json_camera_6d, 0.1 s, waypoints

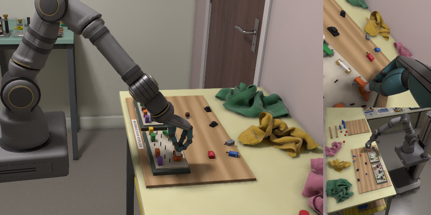R 49 112 1195, -4 90 43, 99 -3 16, 0, tips 11 36 104, 15 42 105, 4 41 104. Base. Camera 676, 4 -90 -43
{"arm": {"position": [0.049, 0.112, 1.195], "rotation": [-0.162, -0.427, 0.890, 0.986, -0.034, 0.163], "gripper": 0.000, "thumb": [0.011, 0.036, 0.104], "index": [0.015, 0.042, 0.105], "middle": [0.004, 0.041, 0.104]}, "base": [0.000, 0.000, 0.000]}

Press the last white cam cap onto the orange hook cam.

{"arm": {"position": [0.049, 0.108, 1.193], "rotation": [-0.162, -0.427, 0.890, 0.986, -0.036, 0.162], "gripper": 0.000, "thumb": [0.014, 0.051, 0.098], "index": [0.016, 0.030, 0.100], "middle": [0.003, 0.038, 0.103]}, "base": [0.000, 0.000, 0.000]}
